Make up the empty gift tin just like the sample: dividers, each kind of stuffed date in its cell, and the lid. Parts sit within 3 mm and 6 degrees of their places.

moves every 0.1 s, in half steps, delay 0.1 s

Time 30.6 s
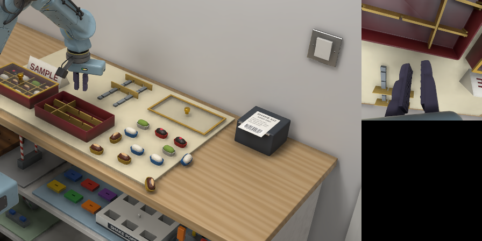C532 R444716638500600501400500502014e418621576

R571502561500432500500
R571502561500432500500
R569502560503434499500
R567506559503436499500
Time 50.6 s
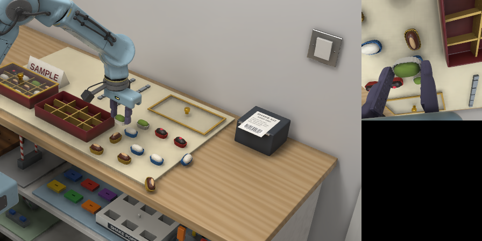C532 R466716602501600501419500559040e414616560

R387500541499498502500
R387500541499498502500
R388500539500498500500
R396504536500498500500
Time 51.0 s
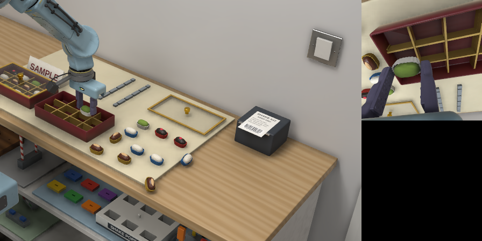C532 R441716610501600501419501558040e399611564

R409508532
R436516522499498502500
R463522513
R485518508
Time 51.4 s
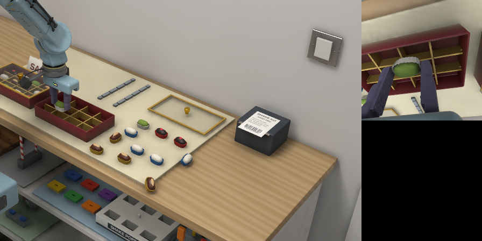C532 R426719615501600501418501557040e394610566

hold
hold
hold
hold
R500516500502498501500
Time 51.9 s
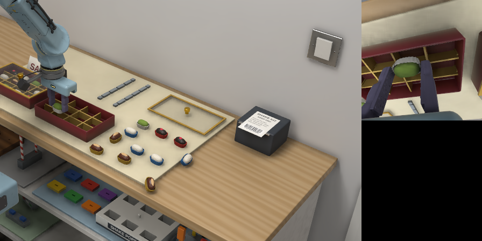C532 R425720616501600501418500557040e395610567

R498532499
R498532499500498500500
R500520500500498500503
hold
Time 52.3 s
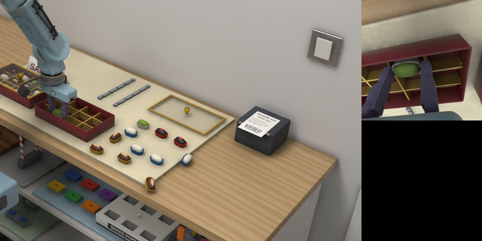C532 R425726616500600501417499556040e399611569

R500502500
hold
R500500500
hold
hold
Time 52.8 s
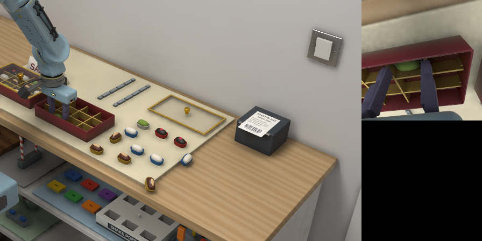C532 R425727616500600501417499555043e400612569

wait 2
R500478500500498500491
R506458496500492500500
R533452478501476498500
R564462460500460500500e497496465
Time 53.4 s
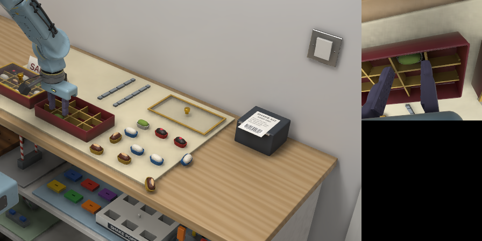C532 R426721615500600501414500551034e395610566

R586478446500450500500e526504464
R596494440500446500500e543510465
R601500438500444500500
R602500436500444500500
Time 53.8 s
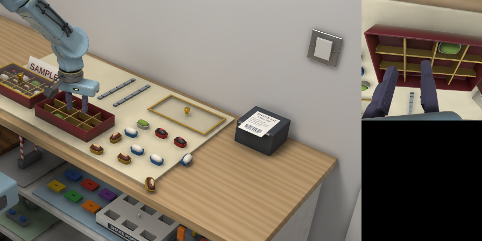C532 R443717605501600501402500521034e400611560

R602500436498446499500
R605500435499444497500
R602500436501444498500
R600500435500444500500e562536446
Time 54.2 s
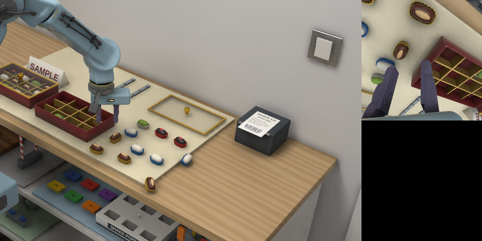C532 R466717591501600501402501479034e413616551

R602502436500444500500
R602502436500444500500
R592506442501448498500
R579512452501454498500
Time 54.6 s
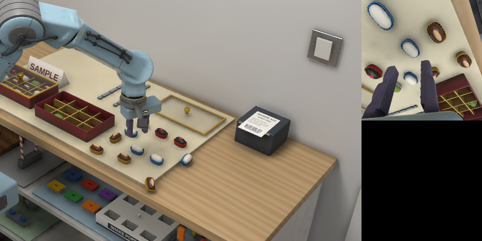C532 R488717577500600501419501441034e427625540

R554520466498466499500
R529526481498478499500
R512520494500488500500
hold
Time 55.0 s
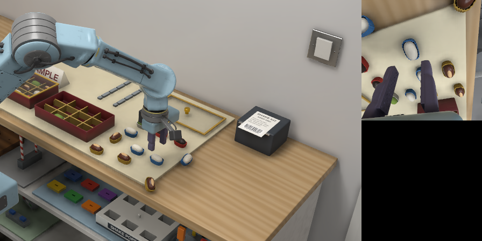C532 R501722569501600501438501421034e436633535

hold
hold
R498516504
R499532506
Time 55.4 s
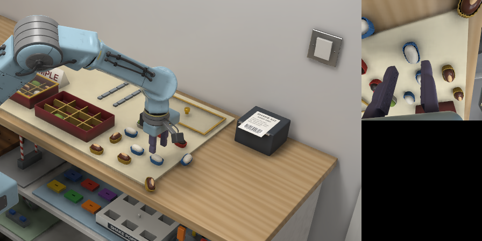C532 R501722569501600501439501421034e436633535

R500538504
R501532503
R501522503
R501514503501500498491
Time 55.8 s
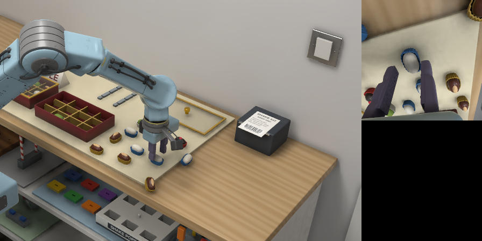C532 R501729570501600501439501421034e440636535

R501506503
R502502501
hold
hold
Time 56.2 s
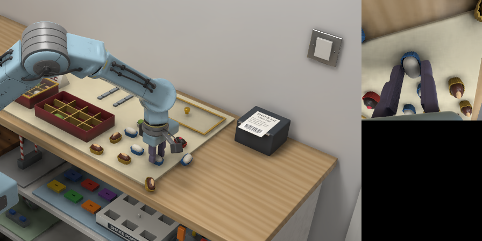C532 R502731571501600501439502421026e440637535

hold
R500476500
R496450503
R475434519e463466507
R449434537e450456516
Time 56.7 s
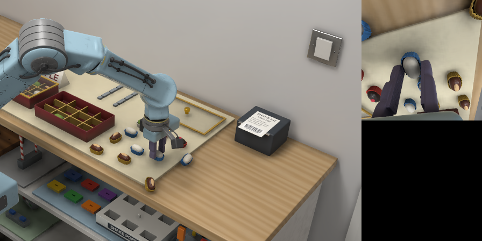C532 R501724571502600501439502421026e436632536

R418456558499498502500e445452527
R401484572e448454535
R394498577500496500500e449460537
R392500577e450464538
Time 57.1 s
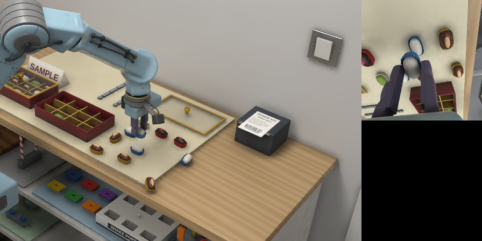C532 R485716582501600501440502420026e426624541

R392500577500498500500e453468542
R394500577e455472543
R395500576499498502500
R392500577
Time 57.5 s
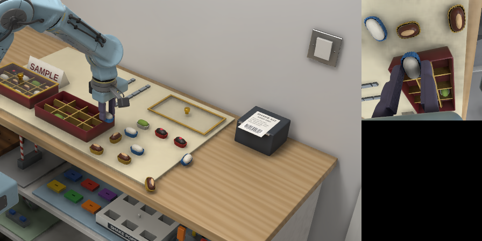C532 R459716601501600501441502419026e413616552

R394500577500498500500
R395502574
R402504570502498501500
R411506564
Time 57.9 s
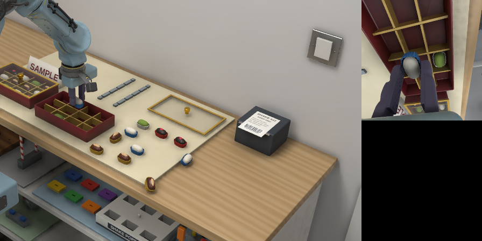C532 R435716617501600501442501418026e405613561

R438516546500498500500
R462524528
R483516512
hold
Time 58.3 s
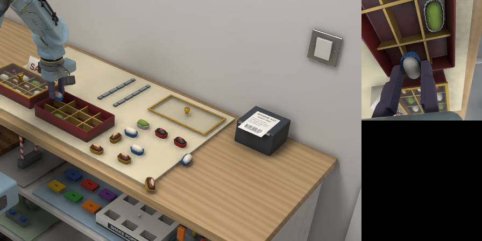C532 R423720626501600501443501418026e406613566

R500500500
hold
hold
hold
R500518500
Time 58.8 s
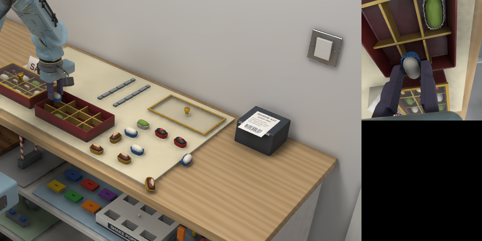C532 R422720626501600501443501418026e406614567

R499532502
R499532502499500502500
R498520499502500501503
R501510498
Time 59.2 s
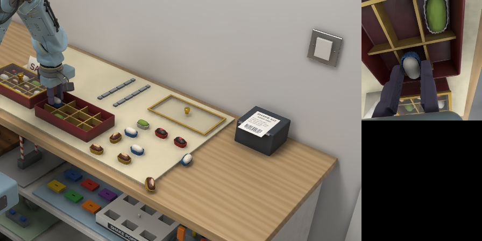C532 R422725626500600501443501418026e410616569

R500502500500500500500
hold
hold
hold
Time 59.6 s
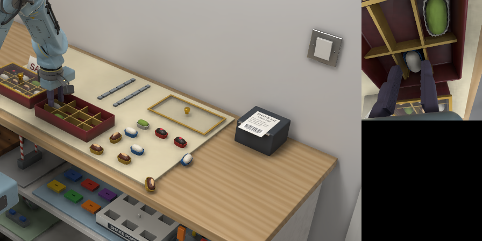C532 R422726626500600501443501418029e411616570

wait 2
R503478499500500500506
R509456495
R536452482e484488464
R570462470500498500500
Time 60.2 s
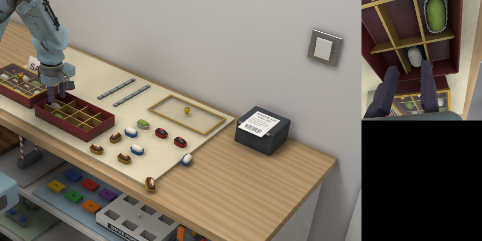C532 R424720625500600502443501418035e407614565

R596480458
R605494453500498500500
R614500448
R614500448500498500500
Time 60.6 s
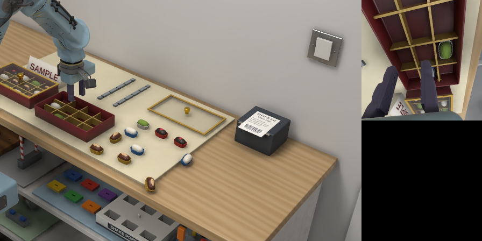C532 R442716618500600502444502417035e412615559

R611500449
R609502450498498499500
R602506454498498499500
R590512461e551536473
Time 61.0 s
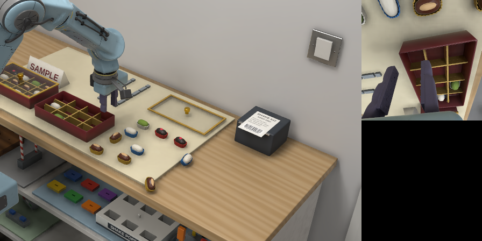C532 R467717607500600501445501416035e423621553

R560522473500498500500
R532528484
R513518495
hold
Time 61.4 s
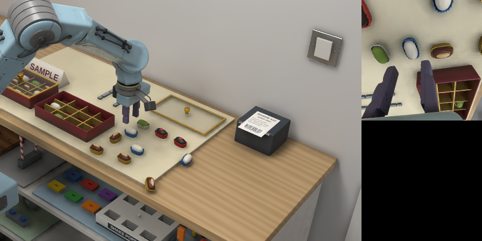C532 R481721601500600501446501416035e432627549

hold
hold
R499516502501496498500
R499532502501494498500
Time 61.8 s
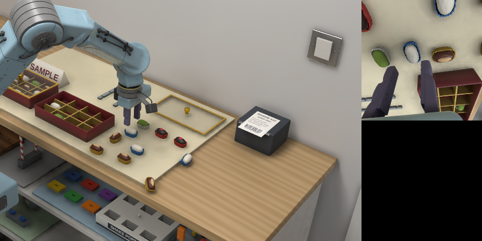C532 R481722600500600501447501416035e433628549

R501538503
R501532503
R501524503
R501514503500500500491
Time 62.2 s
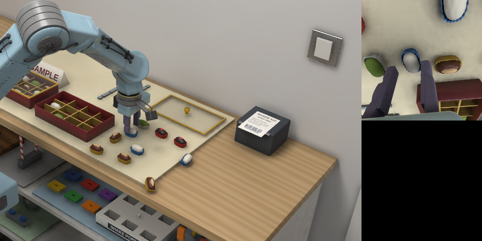C532 R481729601501600501449502414035e436631550

R502508501
R502502501
hold
hold
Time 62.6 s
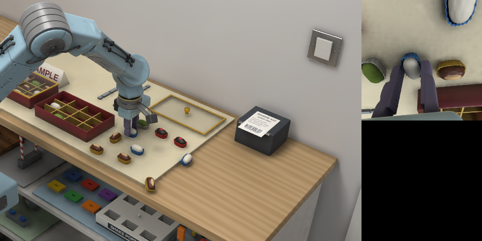C532 R482731601501600501449502414026e437632550

hold
R500482500
R497460501
R486442502500502500500
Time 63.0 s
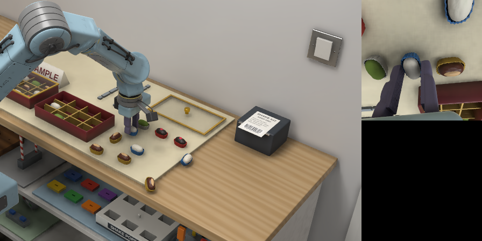C532 R481727601501600501449502414026e435630550

R468434502500504500500
R436452504500506500500
R407478508499506502500
R407498508499506502500
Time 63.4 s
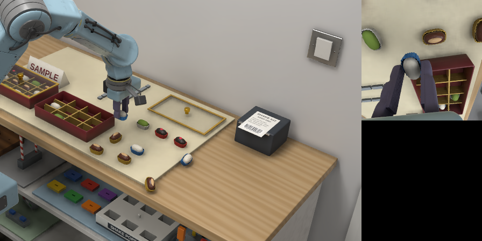C532 R471717602501600501446502416026e426623550

R419508507500504500500
R444516506500504500500
R467520504
R487516500
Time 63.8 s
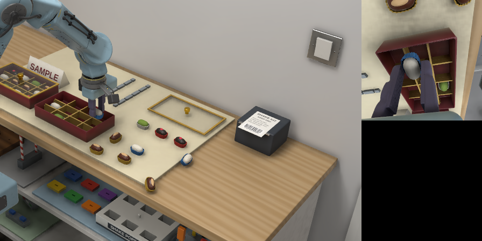C532 R455719604501600501443502418026e415617553

hold
hold
hold
R502518501
R502534501500502500500
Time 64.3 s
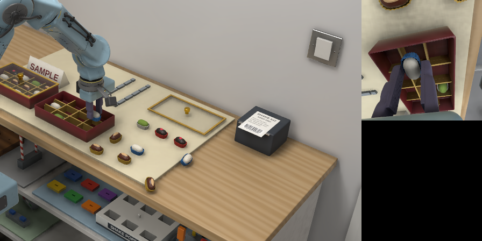C532 R455720603501600501443501418026e415617553

R500532500
R498518499500500500503
R500508500
hold
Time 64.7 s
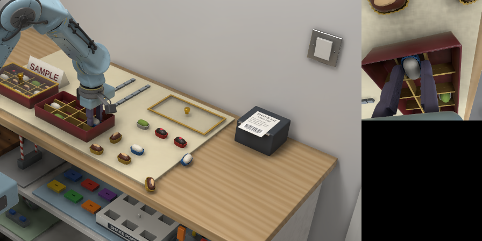C532 R455726603500600501443501418029e420619554

R500500500
hold
hold
R500482500500500500519e492496489
R504464495
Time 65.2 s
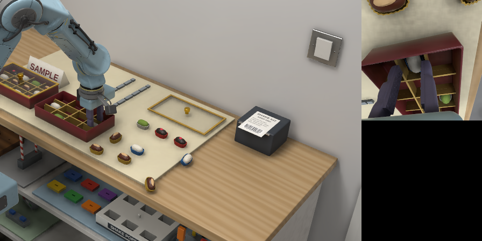C532 R455726603500600501443501418029e420619554

R525460476500498500500
R546470460
R558486448500498500500
R557500447500498500500
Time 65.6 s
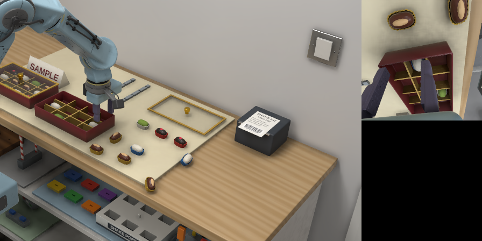C532 R462719597501600501444502417048e417618549

R541514462
R524520478
R512514490
R504504497500498500500
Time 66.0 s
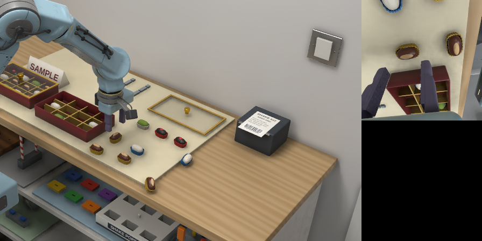C532 R470722590501600501444501417048e422621544

hold
hold
R501516503
R500532504
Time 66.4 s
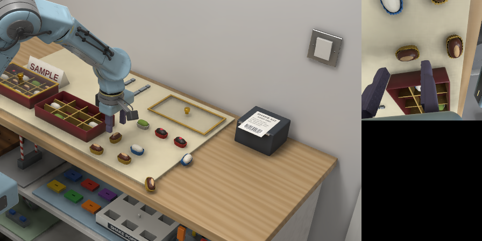C532 R470722590501600501445501417048e422621544

R500538504
R501530503
R501522503
R501516503500500500493
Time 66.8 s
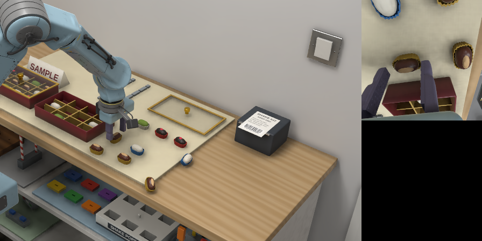C532 R470729591500600501445501417048e427624545

hold
R501504503
hold
R502500501
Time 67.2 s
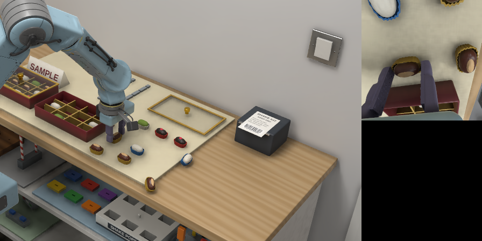C532 R470731592500600501445501417041e428625546

hold
hold
hold
R500478500
R497454501500504500500
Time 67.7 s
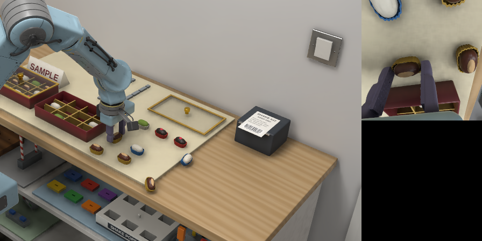C532 R470730592500600501445501417041e428625546

R487440509500524500500
R477440520500546500500
R460456536500558500500
R447478545500564500500
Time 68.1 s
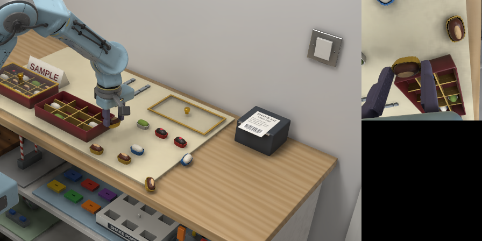C532 R465717596501600501423502436041e416618550

R440494551500564500500
R438498550500564500500e469484536
R437500552499566502500e473488533
R440500551500566500500e472490535
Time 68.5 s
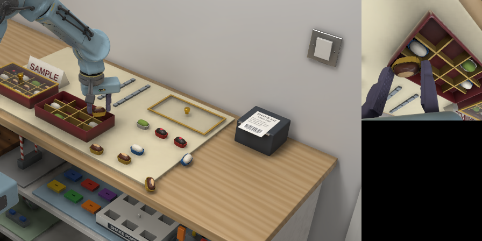C532 R452716607501600501402501480041e409614558

R436500554500566500500
R437500552500566500500
R440504551500566500500
R443508548500564500500
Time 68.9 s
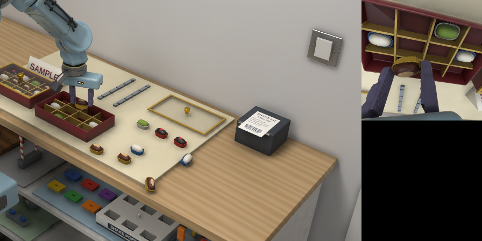C532 R438717618501600501404501529041e402612566

R453516537500554500500
R470522525500540500500
R488516512499522502500
R496506503
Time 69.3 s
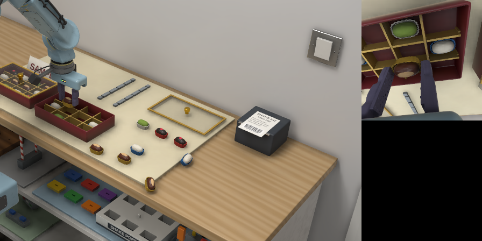C532 R431720624501600501417500556041e402612570

hold
hold
R500502500
R500518500
R499532502
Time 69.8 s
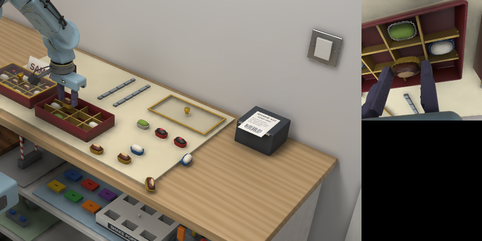C532 R431721624500600501418500557041e403613571

R499530502502500501500
R500520500503500499503
hold
hold
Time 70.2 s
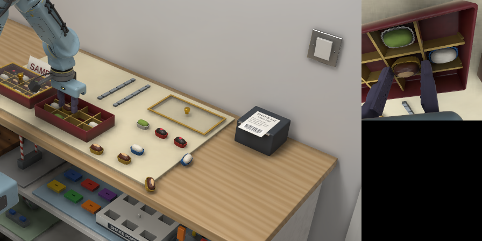C532 R431726624500600502418499557042e406615573

hold
hold
hold
R503476499500500500504
R512454499
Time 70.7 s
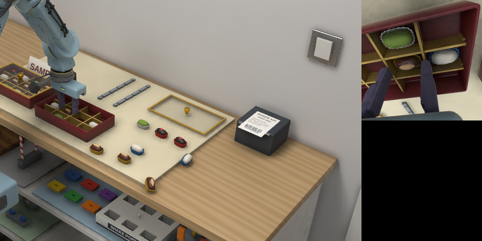C532 R431725624500600502418499557046e405614572

R546452496500502500500
R588466494499504502500
R616484490499504502500
R624494487500504500500
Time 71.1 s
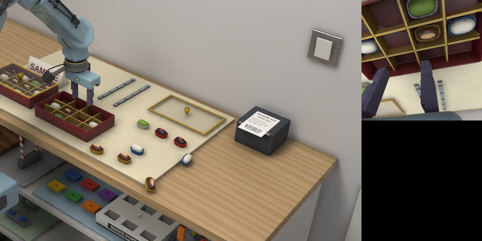C532 R444717623500600501419499558048e406614570

R631500486500504500500e579538494
R630502488498504499500e579542494
R623506489499504497500
R606510492501504498500
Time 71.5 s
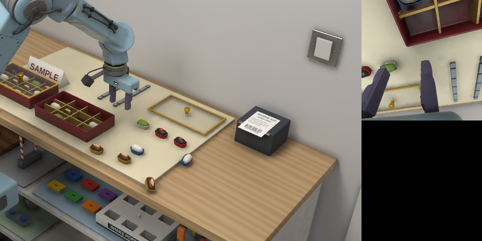C532 R475717620500600500421500561048e426624569

R575520492
R545530495500502500500
R516522499
hold
